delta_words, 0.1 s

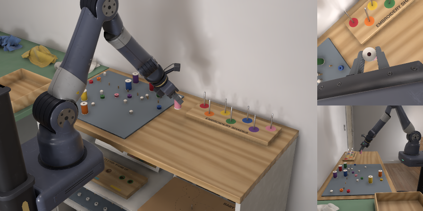R 54 883 1549, 52 81 27, 46 0 -89, 29. Base. Camera 1009, -1 51 86, 100 3 0

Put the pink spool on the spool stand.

R right 54 up 8 near 10 cw 1 close 5 B500500500
